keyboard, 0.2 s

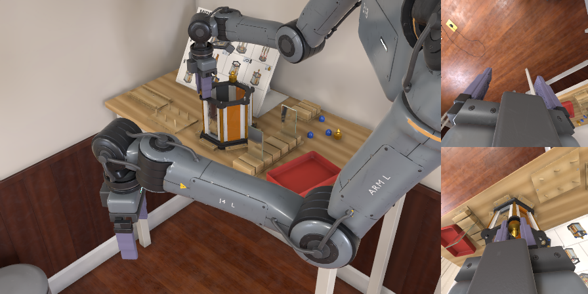R -71 741 1329, 0 100 0, -48 0 88, 26. L -182 671 658, 0 100 0, 5 0 100, 94. Base. Camera 917, -2 58 81, 100 3 0

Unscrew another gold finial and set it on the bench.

R> d1 q19 z11
